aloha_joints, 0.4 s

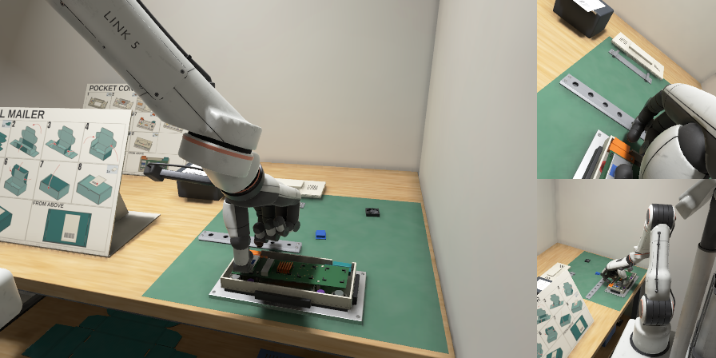R joints 68 24 120 -101 -43 72, 372 -414 830, 3 -1 -100, 99 -10 3, 21, tips 24 38 150, 24 99 157, 8 61 106, -14 57 94, -30 56 84. Torso joints 495. Base. Camera -175 -573 1199, 91 21 -36, 21 -98 -4
[1.185, 0.417, 2.088, -1.770, -0.743, 1.259, 0.15, 0.024, 0.038, 0.150, 0.024, 0.099, 0.157, 0.008, 0.061, 0.106, -0.014, 0.057, 0.094, -0.030, 0.056, 0.084, 0.495, 0.000, 0.000, 0.000]

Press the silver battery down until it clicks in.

[1.190, 0.423, 2.091, -1.742, -0.757, 1.235, 0.20, 0.023, 0.031, 0.157, 0.024, 0.099, 0.157, 0.008, 0.061, 0.106, -0.015, 0.057, 0.093, -0.030, 0.056, 0.085, 0.494, 0.000, 0.000, 0.000]
